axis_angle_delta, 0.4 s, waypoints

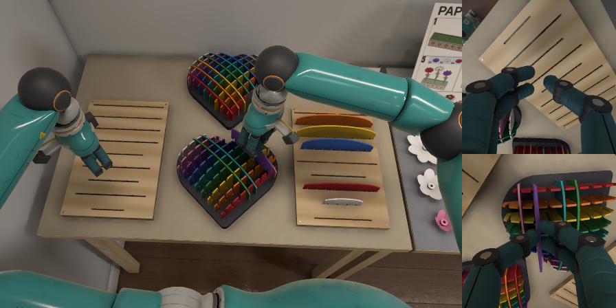R 443 154 129, -7 6 -100, -76 65 9, 0, tips 0 -7 145, 12 7 147, -12 7 146. L 358 481 141, 1 0 -100, 64 77 1, 10, tips 0 14 146, 12 -13 146, -12 -13 147. Base. Camera 58 170 819, 46 5 -89, 12 -99 1

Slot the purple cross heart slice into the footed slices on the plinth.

right position: 0.0 0.0 -2.4; rotation: -0.85 -0.51 0.14 1.1; gripper: 0.0; thumb: 0.0 2.0 -1.1; index: 0.0 -1.6 -0.8; middle: 0.0 -1.5 -0.8
left position: 0.0 -0.1 0.0; gripper: 1.0; thumb: 0.0 0.0 0.0; index: 0.0 0.0 0.0; middle: 0.0 0.0 0.0
base: 0.0 0.0 0.0
